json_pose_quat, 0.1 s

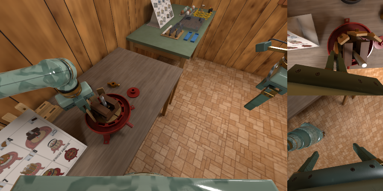R 365 -371 323, 1 1 -100, 70 -71 0, 110. L 379 255 196, 0 1 -100, 68 -73 -1, 9. Base. Camera 126 1 631, 60 1 -80, 1 -100 0
{"right": {"position": [0.365, -0.371, 0.323], "rotation": [0.001, -0.925, -0.381, -0.006], "gripper": 0.110}, "left": {"position": [0.379, 0.255, 0.196], "rotation": [0.006, -0.931, -0.366, -0.003], "gripper": 0.009}, "base": [0.000, 0.000, 0.000]}

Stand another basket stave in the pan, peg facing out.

{"left": {"position": [0.379, 0.255, 0.189], "rotation": [0.005, -0.931, -0.366, -0.004], "gripper": 0.000}}
